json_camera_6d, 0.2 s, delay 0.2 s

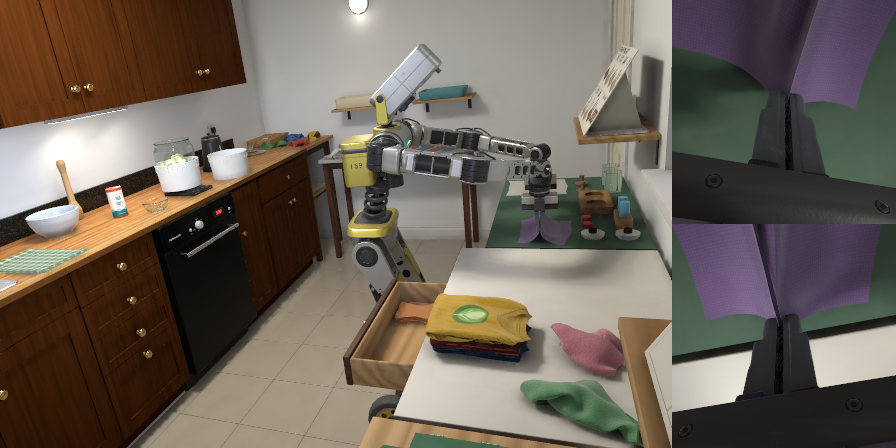R 696 14 1726, 15 94 31, 93 -2 -38, 2. L 783 -67 1932, 15 94 30, -93 2 38, 2. Base. Camera 1501, -14 -94 -31
{"right": {"position": [0.696, 0.014, 1.726], "rotation": [0.351, -0.343, 0.872, 0.925, -0.018, -0.379], "gripper": 0.002}, "left": {"position": [0.783, -0.067, 1.932], "rotation": [-0.347, 0.333, -0.877, -0.927, 0.023, 0.375], "gripper": 0.002}, "base": [0.000, 0.000, 0.000]}

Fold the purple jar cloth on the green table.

{"right": {"position": [0.693, -0.030, 1.710], "rotation": [0.350, -0.341, 0.872, 0.926, -0.017, -0.378], "gripper": 0.000}, "left": {"position": [0.778, -0.112, 1.918], "rotation": [-0.346, 0.335, -0.877, -0.927, 0.021, 0.374], "gripper": 0.000}, "base": [0.000, 0.000, 0.000]}
